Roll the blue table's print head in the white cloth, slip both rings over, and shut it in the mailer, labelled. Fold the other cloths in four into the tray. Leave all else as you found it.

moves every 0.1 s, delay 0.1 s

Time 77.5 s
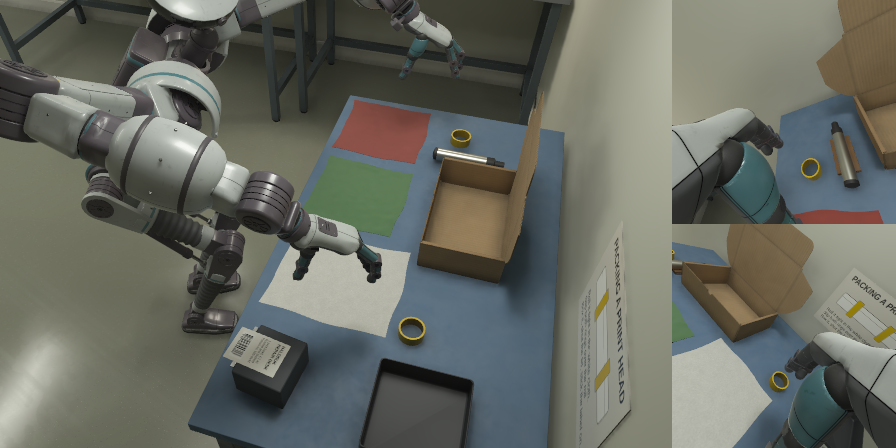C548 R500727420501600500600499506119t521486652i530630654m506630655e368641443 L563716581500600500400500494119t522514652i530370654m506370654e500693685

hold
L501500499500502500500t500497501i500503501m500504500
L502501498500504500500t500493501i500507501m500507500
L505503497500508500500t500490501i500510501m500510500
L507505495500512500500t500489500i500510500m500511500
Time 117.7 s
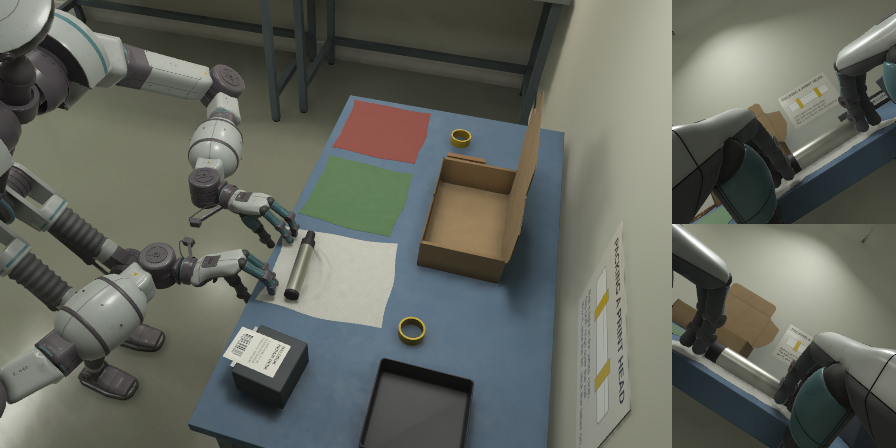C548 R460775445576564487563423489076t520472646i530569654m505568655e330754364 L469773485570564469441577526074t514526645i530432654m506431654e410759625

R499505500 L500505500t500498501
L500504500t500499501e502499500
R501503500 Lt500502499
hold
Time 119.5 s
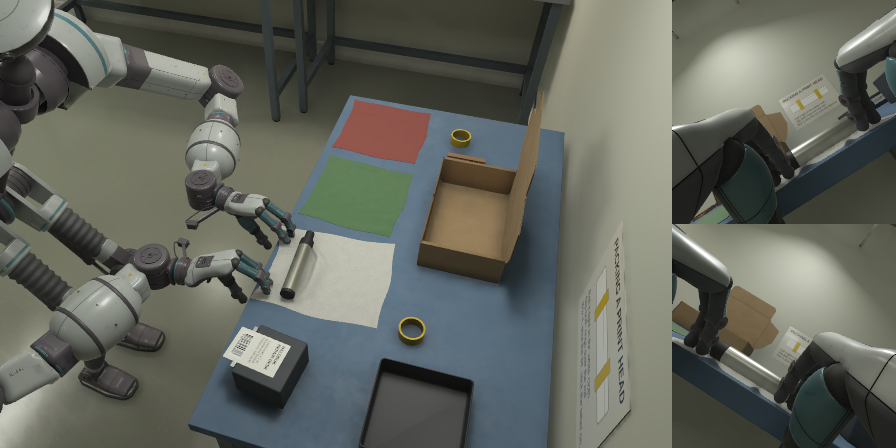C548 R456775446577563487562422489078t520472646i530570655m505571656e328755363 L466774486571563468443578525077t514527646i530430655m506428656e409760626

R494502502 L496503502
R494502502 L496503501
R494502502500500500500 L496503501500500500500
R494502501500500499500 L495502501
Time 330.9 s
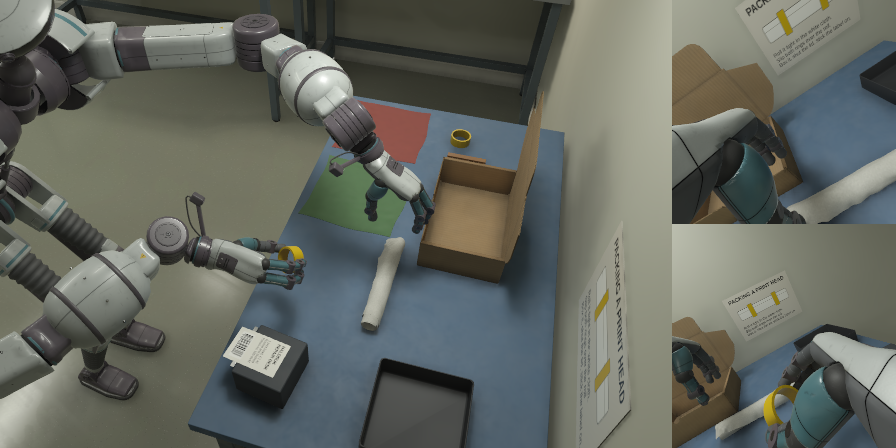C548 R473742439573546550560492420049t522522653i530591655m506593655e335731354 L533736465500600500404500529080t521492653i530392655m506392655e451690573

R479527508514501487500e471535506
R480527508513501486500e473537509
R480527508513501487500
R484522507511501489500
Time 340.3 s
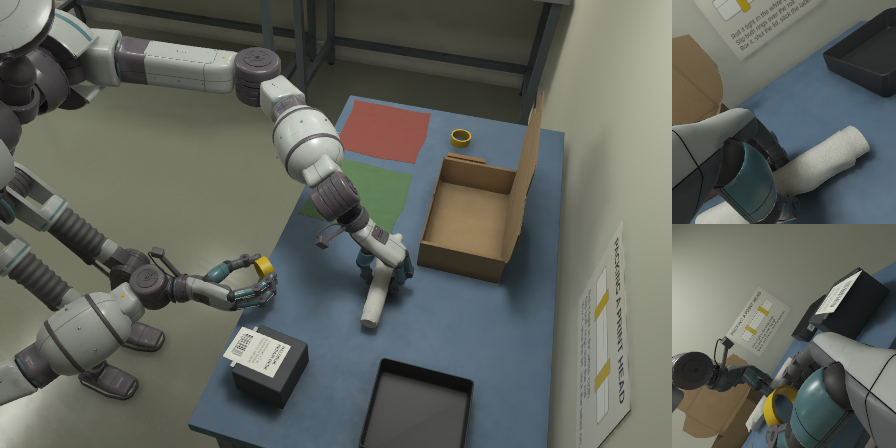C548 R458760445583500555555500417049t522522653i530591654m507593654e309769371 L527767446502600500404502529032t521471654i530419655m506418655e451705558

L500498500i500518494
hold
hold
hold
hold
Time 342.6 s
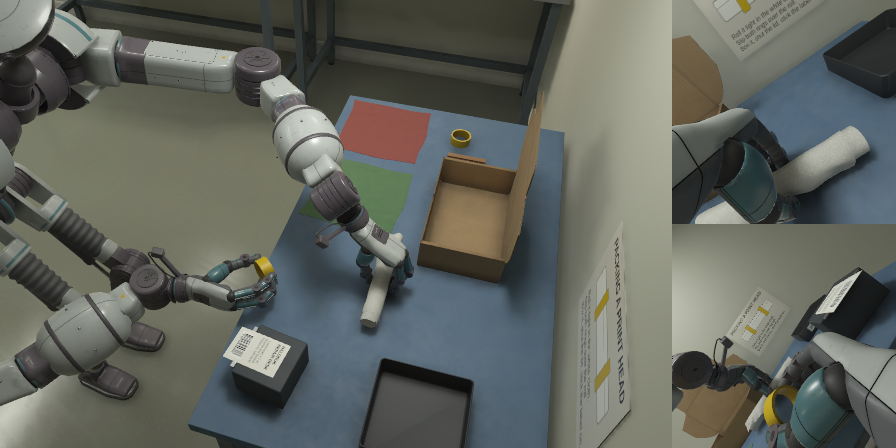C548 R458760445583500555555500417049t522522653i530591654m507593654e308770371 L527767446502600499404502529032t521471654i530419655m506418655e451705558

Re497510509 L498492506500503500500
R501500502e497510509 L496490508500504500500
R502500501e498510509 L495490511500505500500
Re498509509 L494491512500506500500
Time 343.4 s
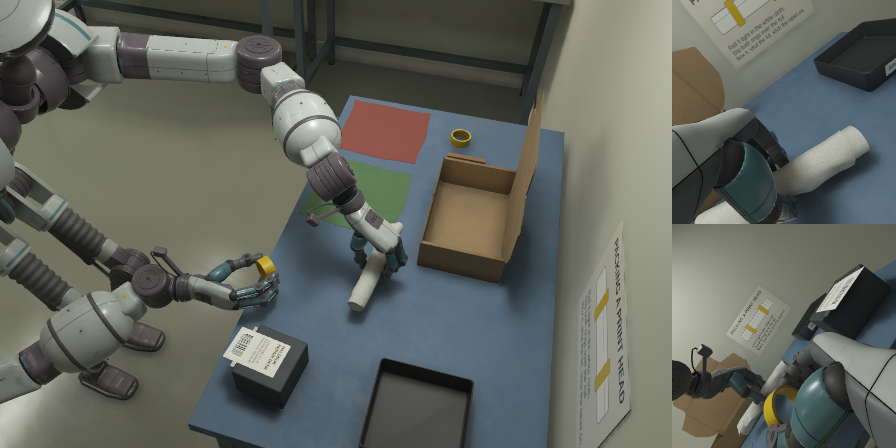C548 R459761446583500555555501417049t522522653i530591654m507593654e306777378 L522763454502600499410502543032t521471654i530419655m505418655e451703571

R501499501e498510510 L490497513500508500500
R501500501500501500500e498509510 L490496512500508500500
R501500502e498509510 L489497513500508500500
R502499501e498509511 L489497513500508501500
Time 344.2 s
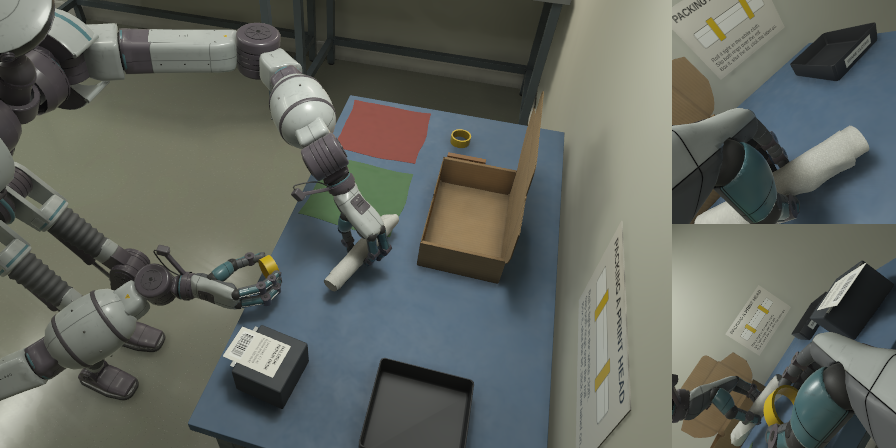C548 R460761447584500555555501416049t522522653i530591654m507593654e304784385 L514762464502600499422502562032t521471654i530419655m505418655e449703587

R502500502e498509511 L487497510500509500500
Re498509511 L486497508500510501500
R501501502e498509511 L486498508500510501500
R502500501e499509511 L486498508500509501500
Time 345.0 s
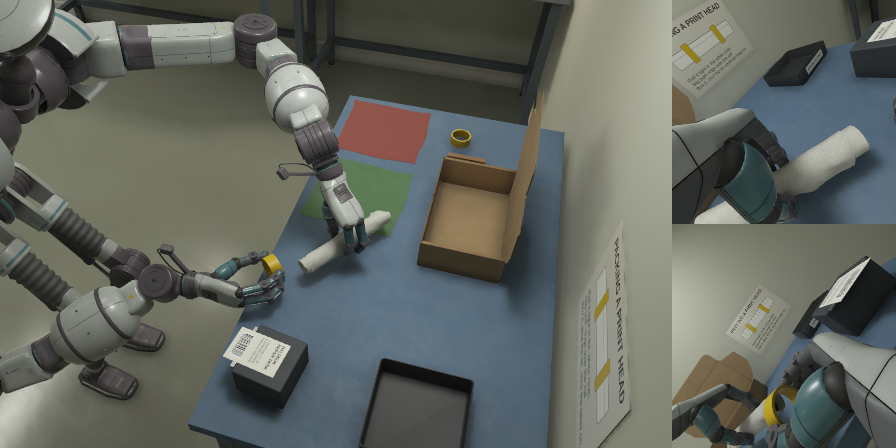C548 R462761448584500555555501416049t522522653i530591654m507593654e303791394 L503761471502600498440503580032t521471654i530419655m505418655e446703599

R501500501e498508511 L491497505500506501500
Re498507510 L494498504500504501500
L496498502
R500500500
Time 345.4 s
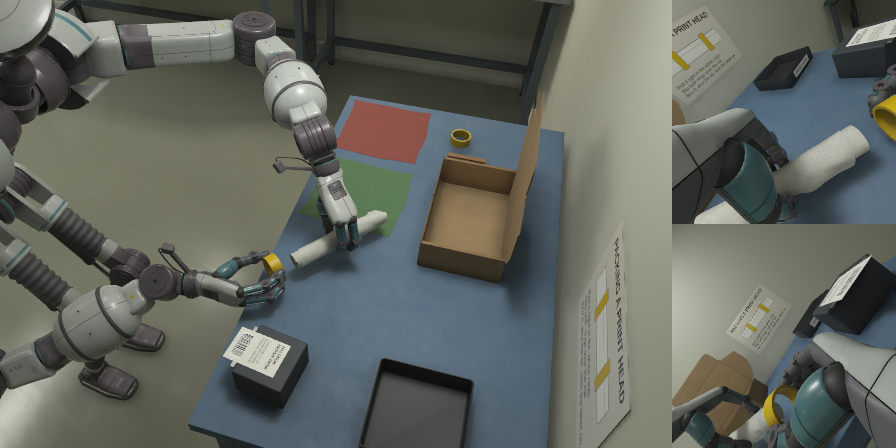C548 R463762448584500555555501416049t522522653i530591654m507593654e303793398 L500761472501600498445502583032t521471654i530419655m505418655e445703602

hold
hold
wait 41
Ri500495500m499493498
hold
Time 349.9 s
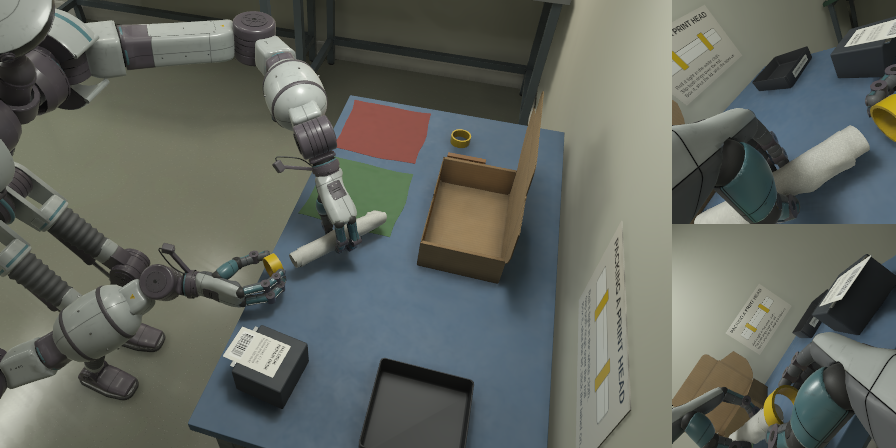C548 R463762448584500555555501416049t522522653i530591654m507593654e303793398 L500761472501600498445502583032t521471654i530419655m505418655e445703602

hold
hold
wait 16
Rt498511499i500495499
hold
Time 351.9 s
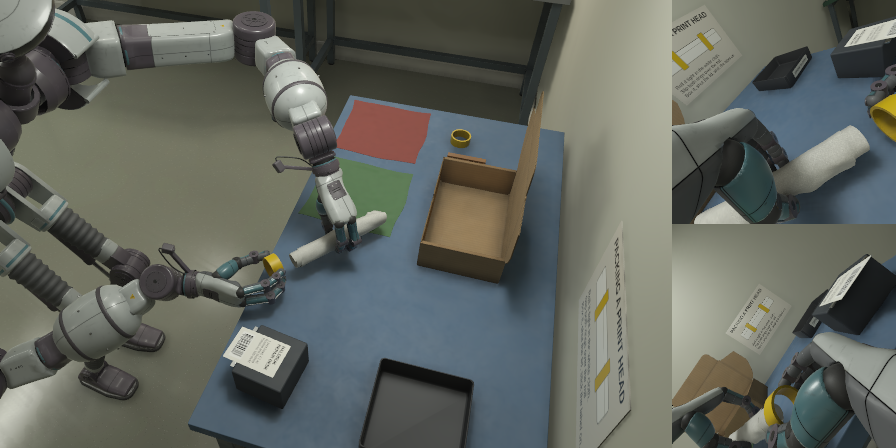C548 R463762448584500555555501416049t522522653i530591655m505593654e303793398 L500761472501600498445502583032t521471654i530419655m505418655e445703602

hold
R501499500
R502499501
R504499502
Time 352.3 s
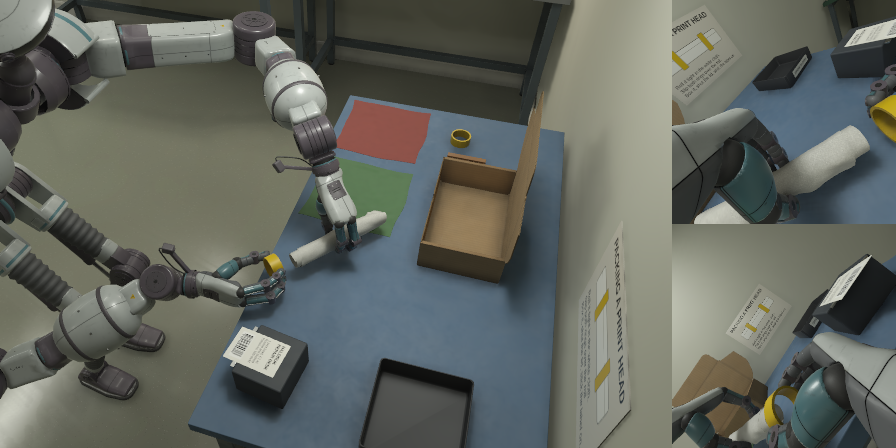C548 R463761448584500555555501416049t520522653i530591655m505593654e303793398 L500761472501600498445502583032t521471654i530419655m505418655e445703602

R505499503
R506499503t501512498m501494498
R506499503
R507499503
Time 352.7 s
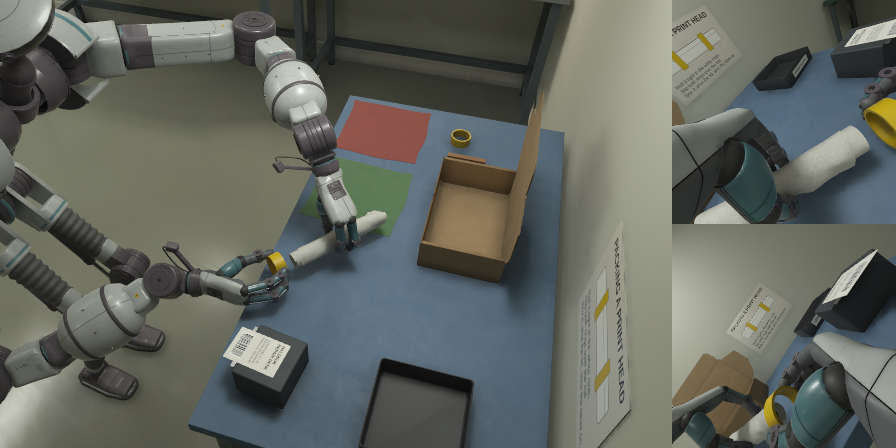C548 R465761449584500555555501416049t521522653i530591655m506593654e306794399 L500761472501600498445502583032t521471654i530419655m505418655e445703602

R507499504
R507499504
R506500504
R506499504
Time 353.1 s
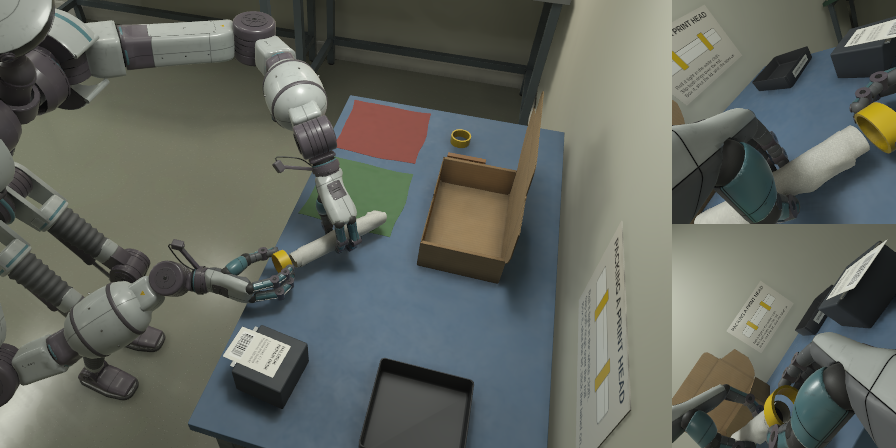C548 R468761451584500555555501416049t521522653i530591655m506593654e309795400 L500761472501600498445502583032t521471654i530419655m505418655e445703602

R506499505
R506499505
R506500505
R506500504
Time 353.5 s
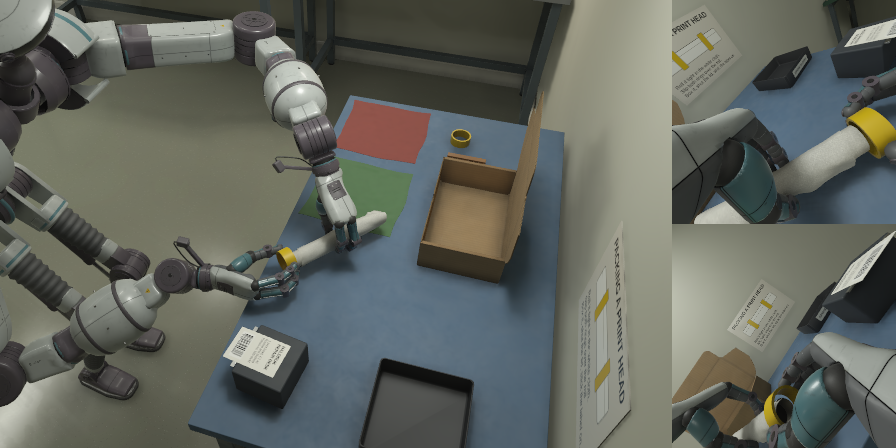C548 R471761453584500555555501416049t521522653i530591655m506593654e312796402 L500761472501600498445502583032t521471654i530419655m505418655e445703602

R506500504e508500501
R506500504
R506499504
R504499503
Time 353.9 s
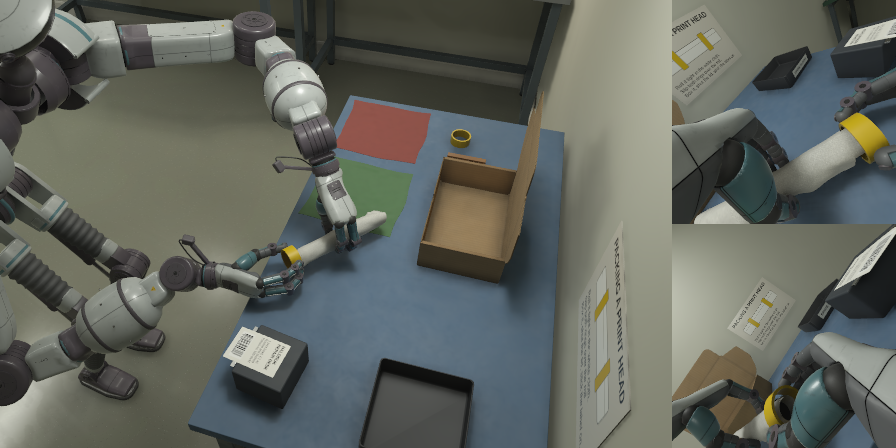C548 R473761454584500555555501416049t521522653i530591655m506593654e315796403 L500761472501600498445502583032t521471654i530419655m505418655e445703602

R502500502
hold
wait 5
Rt502512498
hold
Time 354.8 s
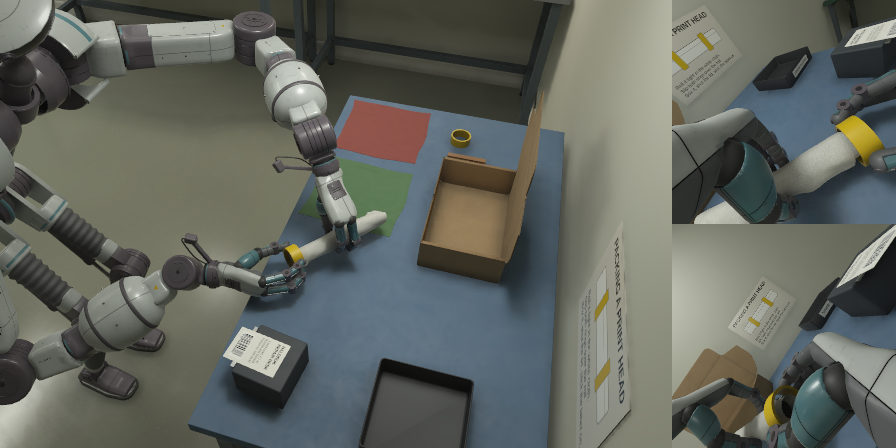C548 R474761455584500555555501416049t521522653i530591655m506593654e316796404 L500761472501600498445502583032t521471654i530419655m505418655e445703602

hold
hold
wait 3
Rt499511499
hold
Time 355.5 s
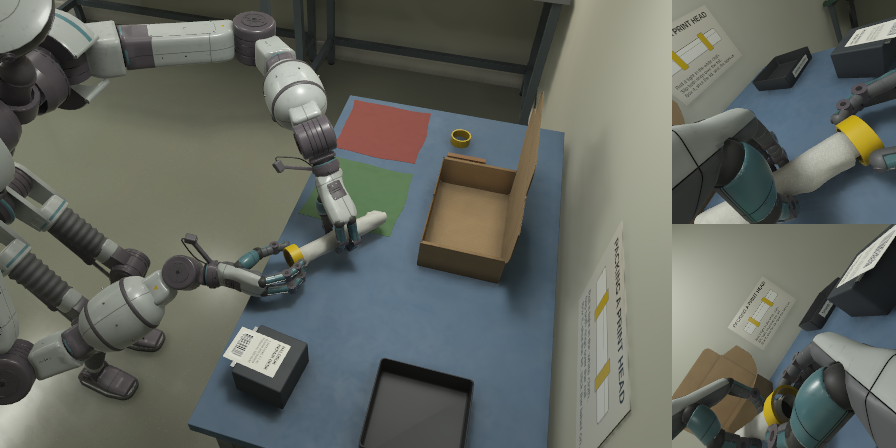C548 R474761455584500555555501416049t523522653i530591655m506593654e316796404 L500761472501600498445502583032t521471654i530419655m505418655e445703602

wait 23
R500500500
R501501500
R501501501
R501501501
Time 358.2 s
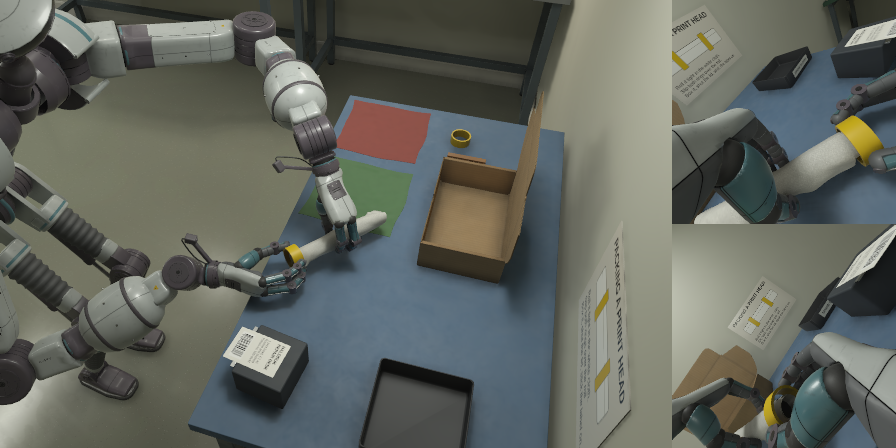C548 R474761455584500555555501416049t522522653i530591655m506593654e316796404 L500761472501600498445502583032t521471654i530419655m505418655e445703602

R502501502
R502500502
R503500502
R503499502
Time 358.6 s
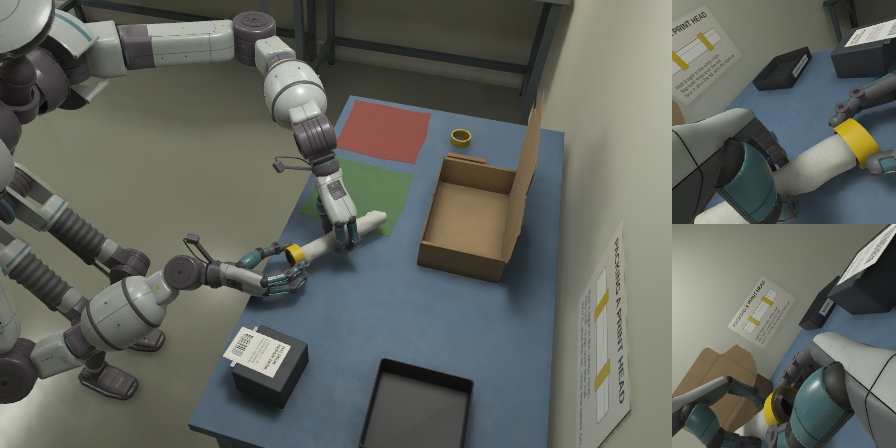C548 R475762456584500555555501416049t522522653i530591655m506593654e317797405 L500761472501600498445502583032t521471654i530419655m505418655e445703602

R503500502
R502499502
R502499502
R502499503
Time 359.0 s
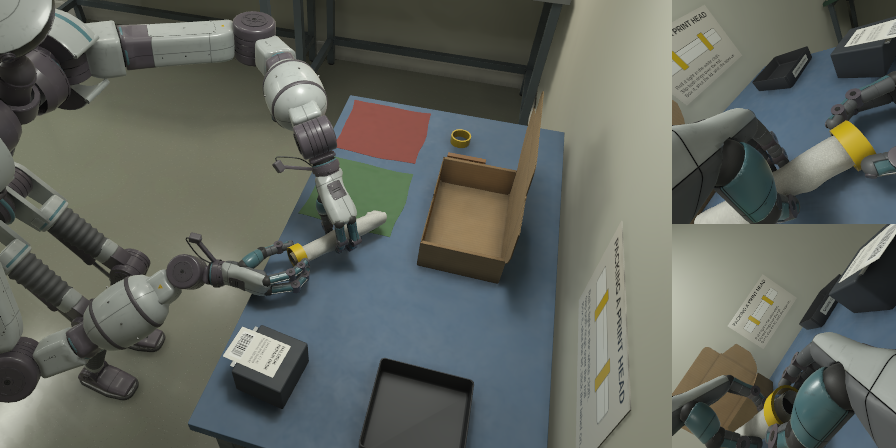C548 R476762456584500555555501416049t522522653i530591655m506593654e318797406 L500761472501600498445502583032t521471654i530419655m505418655e445703602

R503499503
hold
R502499502
R502500502
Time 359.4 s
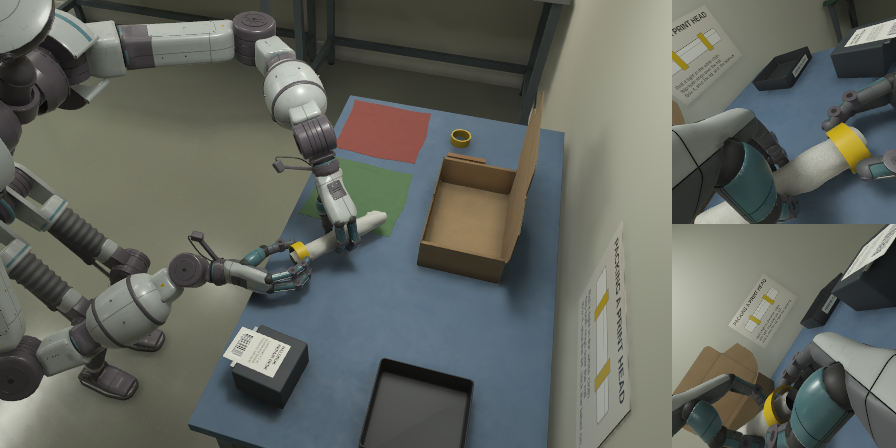C548 R477762457584500555555501416049t522522653i530591655m506593654e319797407 L500761472501600498445502583032t521471654i530419655m505418655e445703602

R502500502
R502500501
R501500501
hold
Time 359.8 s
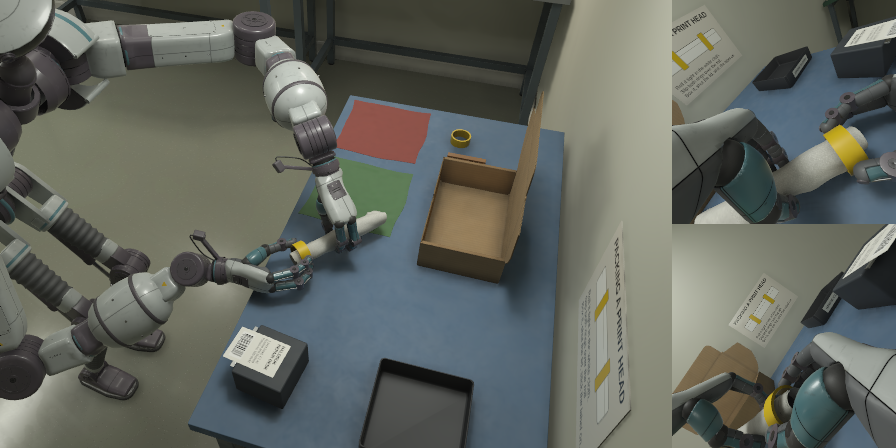C548 R478762458584500555555501416049t522522653i530591655m506593654e320797407 L500761472501600498445502583032t521471654i530419655m505418655e445703602

hold
hold
R501500501e501498498
hold
R503499502
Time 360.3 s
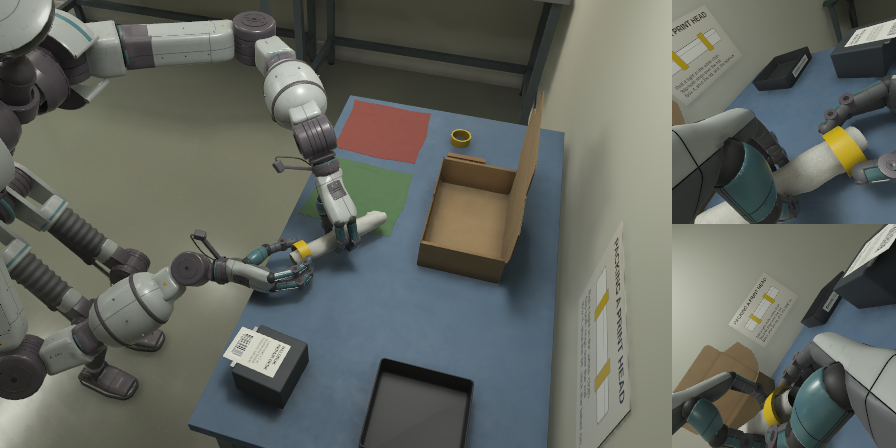C548 R479762458584500555555501416049t522522653i530591655m506593654e320797407 L500761472501600498445502583032t521471654i530419655m505418655e445703602

R504500503
R506499504
R505499504
R505499504
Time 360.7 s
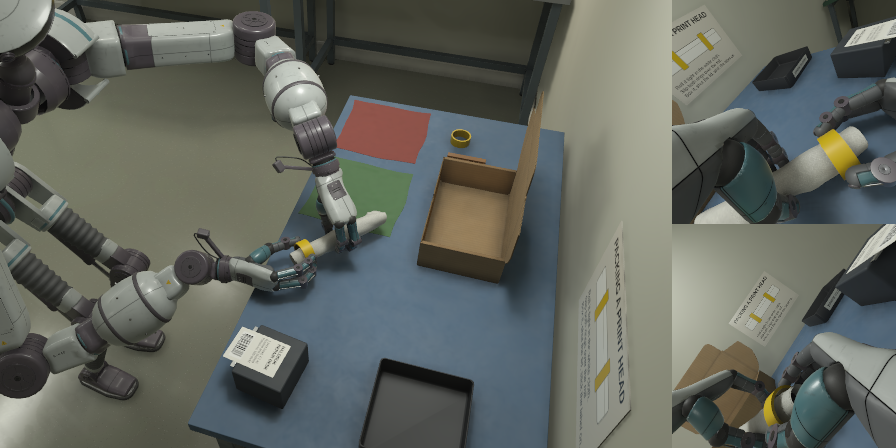C548 R481762459584500555555501416049t522522653i530591655m506593654e322797408 L500761472501600498445502583032t521471654i530419655m505418655e445703602

R505500504
R506500504
R506500504
R506499504
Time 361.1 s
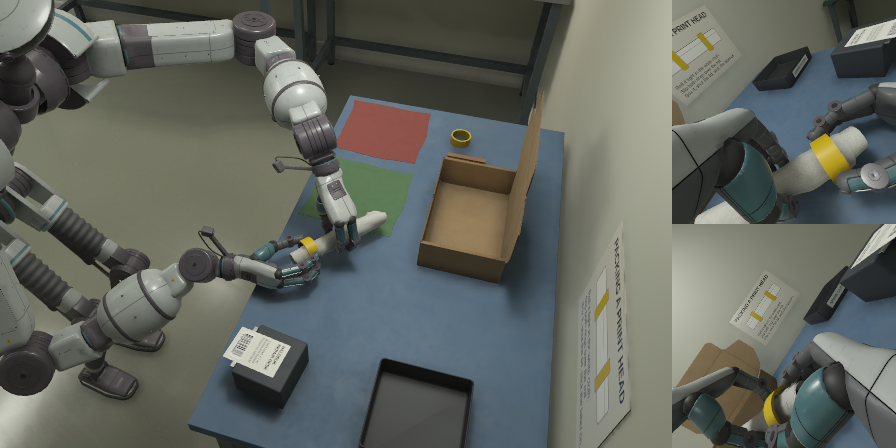C548 R483762461584500555555501416049t522522653i530591655m506593654e325798410 L500761472501600498445502583032t521471654i530419655m505418655e445703602

R505499504
R505499504t499512498i499495499m501495499
R505500504e506500501
R506500504e507499501
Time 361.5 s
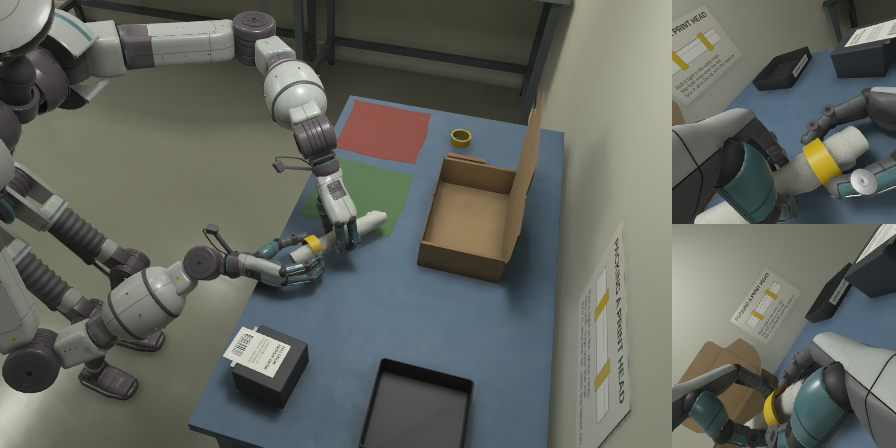C548 R485761463584500555555501416049t521522653i529591655m506593654e327798412 L500761472501600498445502583032t521471654i530419655m505418655e445703602

R505500503
R504499502
R502500502
hold
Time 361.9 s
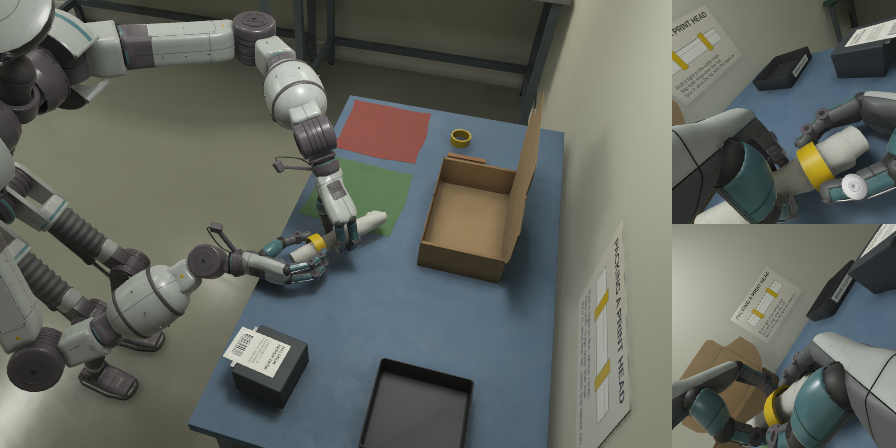C548 R487762464584500555555501416049t521522653i529591655m506593654e329798412 L500761472501600498445502583032t521471654i530419655m505418655e445703602

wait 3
R500500500
hold
R500501500
hold
hold
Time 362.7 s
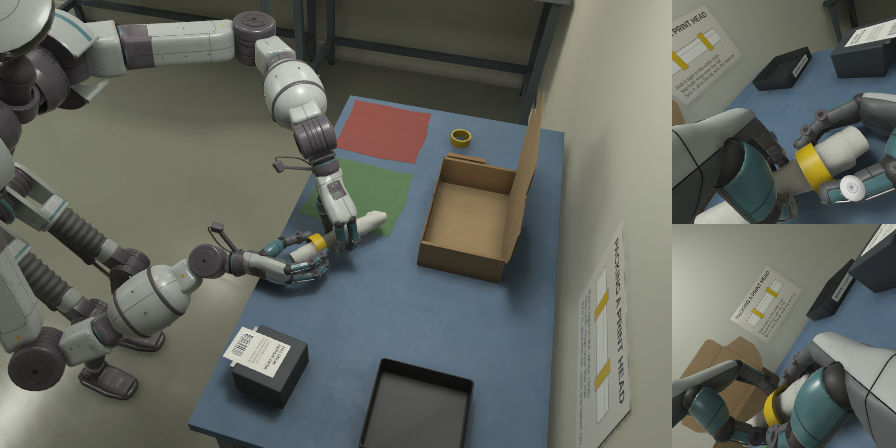C548 R487762464584500555555501416049t521522653i529591655m506593654e329798413 L500761472501600498445502583032t521471654i530419655m505418655e445703602

hold
Rt501509499i500496499m500495499
Rt500503500i500499500m500498500
Rt500499500i500501500m500501500
hold
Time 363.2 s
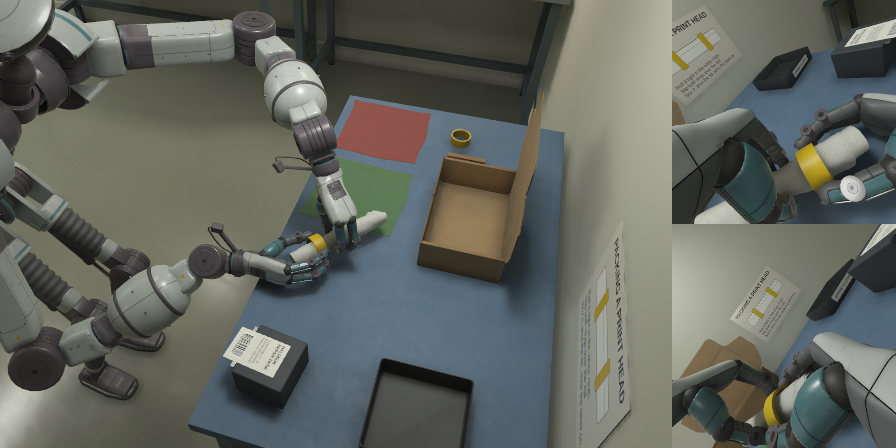C548 R487762464584500555555501416052t521521653i529592655m506594655e329798413 L500761472501600498445502583032t521471654i530419655m505418655e445703602

Rt500499500i500501500m500501500
Ri500501500m500501500
Rt500497500i500503500m500503500
Rt500494500i500508500m500507500
Rt500491500i500510500m500509500
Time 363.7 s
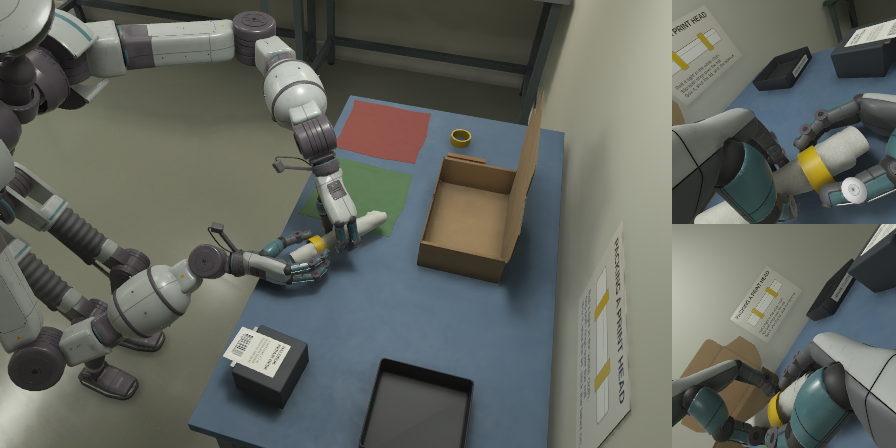C548 R487762464584500555555501416059t521518653i529596655m506598655e329798413 L500761472501600498445502583032t521471654i530419655m505418655e445703602

Rt500490500i500511500m500511500
Rt500491500i500510500m500509500
Rm500505500
hold
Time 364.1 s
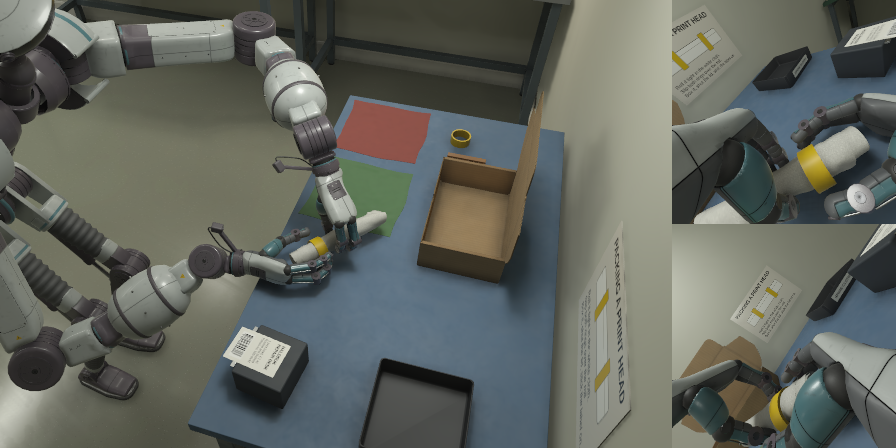C548 R487762464584500555555501416082t521507653i530609655m506610655e329798413 L500761472501600498445502583032t521471654i530419655m505418655e445703602

hold
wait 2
R497500498
R494500496
R489500493
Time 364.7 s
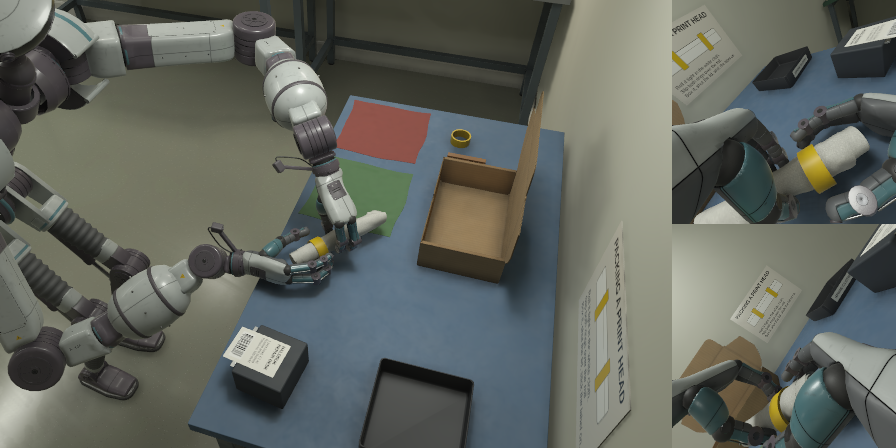C548 R487762463584500555555501416083t521506653i530610655m506610655e328798412 L500761472501600498445502583032t521471654i530419655m505418655e445703602

R485499490
R482499488e482497486
R481499488e481497485
R481499487e481497486
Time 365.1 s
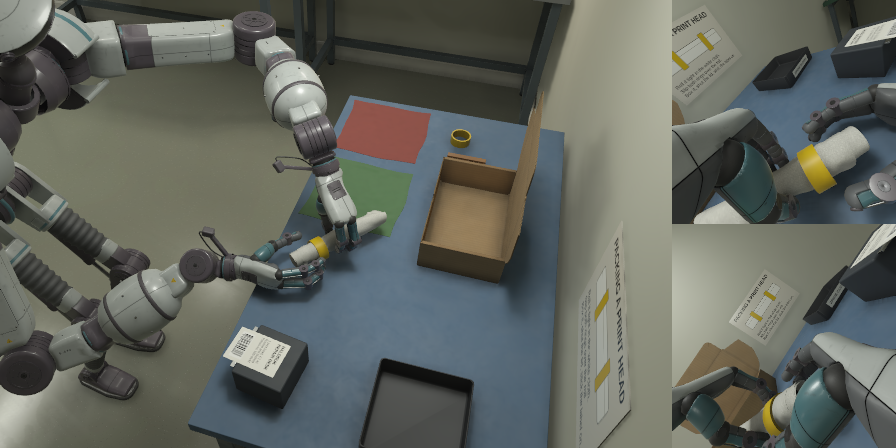C548 R481762459584500555555501416083t521506653i530610655m506610655e321797408 L500761472501600498445502583032t521471654i530419655m505418655e445703602

R481500487e480497487
R481500487 L500498500
R480499488
R480498488
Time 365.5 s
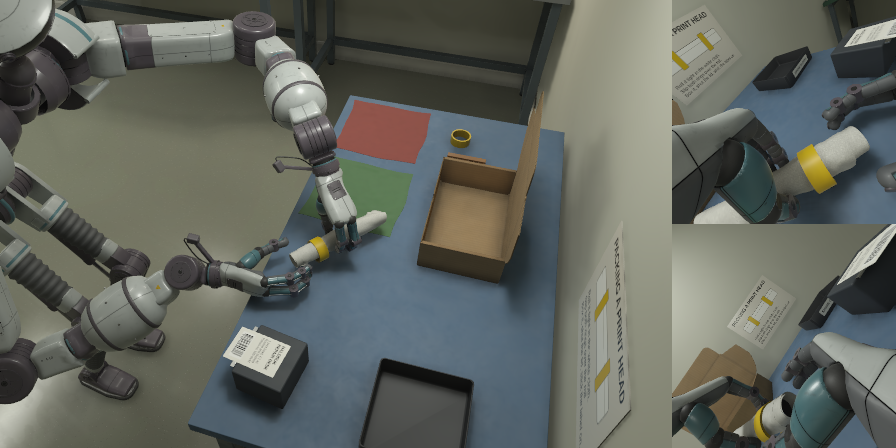C548 R473762454584500555555501416083t521506653i530610655m506610655e313796403 L500761472501600498445502583032t521471654i530419655m505418655e445703602

R481496488499500501500
R482494488498500502500e486487477
R482491489497500503500
R483489490497500504500
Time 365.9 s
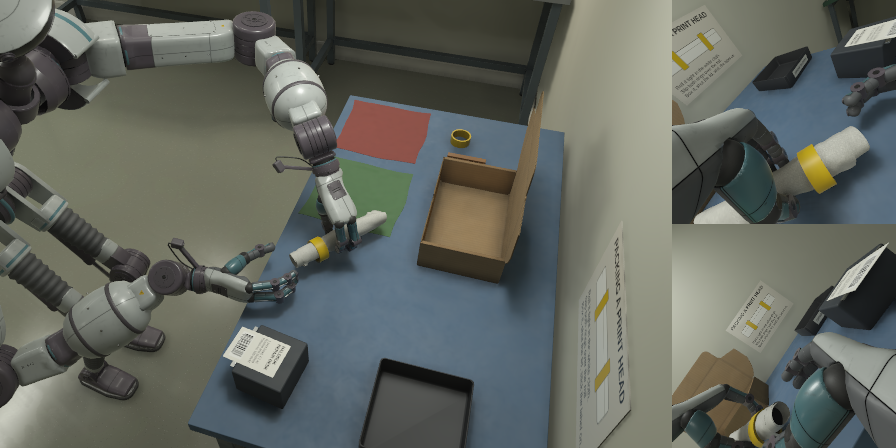C548 R466760449584503555555500416083t521506653i530610655m506610655e307791395 L500761472501600498445502583032t521471654i530419655m505418655e445703602

R483488490497500505500
R484487491497499505500
R485488492497499505500
R489491494497500503500e497482480
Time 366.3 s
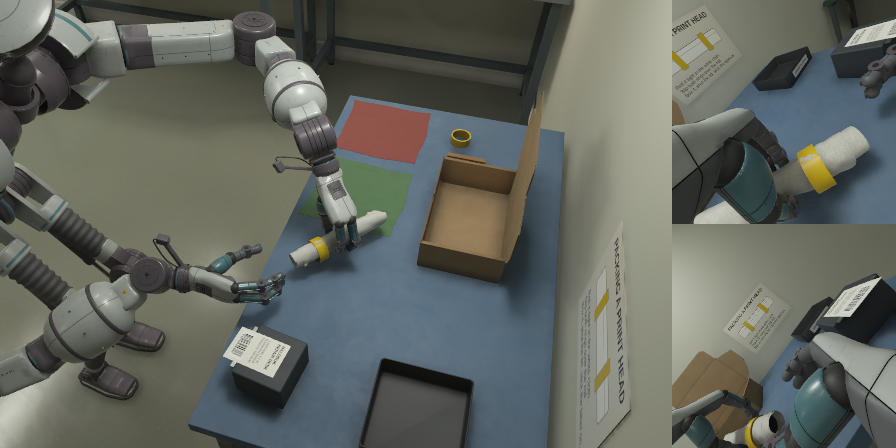C548 R459756446583510555555501417083t521506653i530610655m506610655e304784384 L500761472501600498445502583032t521471654i530419655m505418655e445703602

R492494495498500502500e498488487
Re499494493
hold
hold
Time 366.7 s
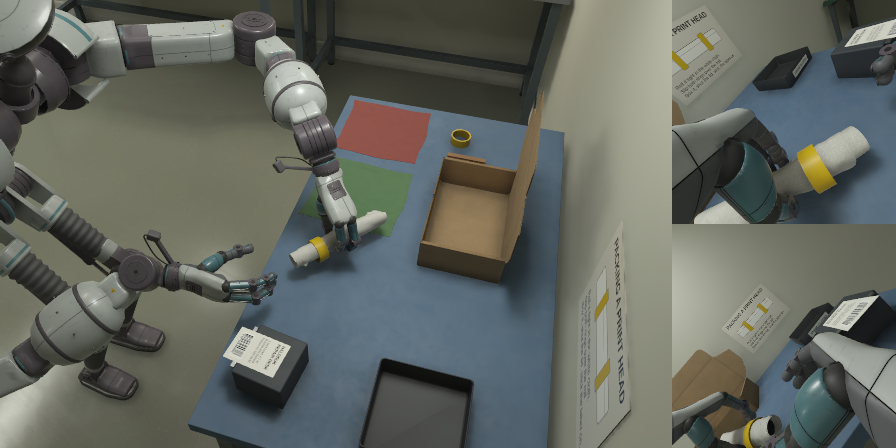C548 R456754444583514555555500417083t521506653i530610655m506610655e304780381 L500761472501600498445502583032t521471654i530419655m505418655e445703602

hold
R498497498498500502500 L500498499
R497494497496500503500 L501498497500498500500
R496489494493499506500 L502498494500496500500
